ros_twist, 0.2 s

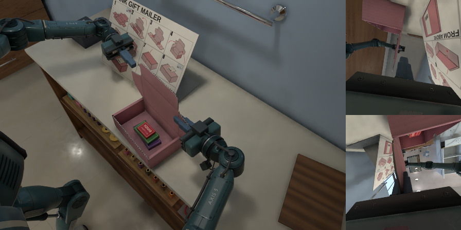R 553 -114 158, -2 98 -18, -100 -2 -1, 2. L 576 180 157, 0 -98 -18, 100 0 0, 0. Base. Camera 271 -449 771, 36 47 -80, 79 -62 0

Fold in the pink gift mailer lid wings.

right_twist: {linear: {x: 0.000, y: 0.000, z: 0.000}, angular: {x: 0.00, y: 0.00, z: 0.00}}
right_gripper: {position: 0.000}
left_twist: {linear: {x: -0.018, y: -0.201, z: 0.000}, angular: {x: 0.00, y: 0.00, z: 0.00}}
left_gripper: {position: 0.015}
cmd_vel: {linear: {x: 0.000, y: 0.000}, angular: {z: 0.00}}
